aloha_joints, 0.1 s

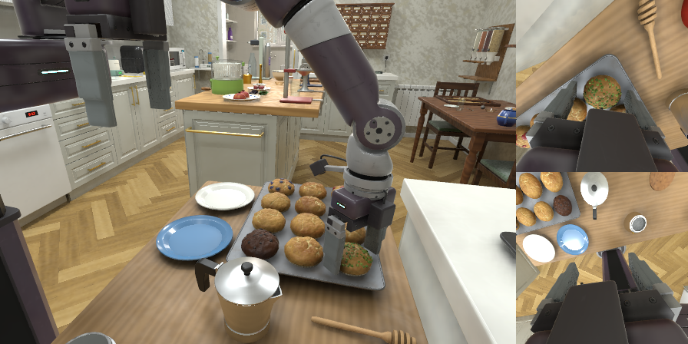R joints -48 15 22 113 0 30 48, 282 57 304, 0 0 -100, 0 -100 0, 94. L joints 0 81 12 49 0 39 -42, 568 192 50, -1 0 -100, -67 -75 1, 89. Torso joints 910. Camera 526 -238 370, -26 88 -39, 96 29 1
[0.005, 1.410, 0.207, 0.859, 0.001, 0.674, -0.734, 0.95, -0.841, 0.254, 0.381, 1.977, -0.003, 0.530, 0.844, 1.00, 0.910]

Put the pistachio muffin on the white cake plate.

[0.006, 1.420, 0.207, 0.852, 0.000, 0.667, -0.734, 0.95, -0.841, 0.254, 0.381, 1.976, -0.003, 0.530, 0.844, 1.00, 0.910]
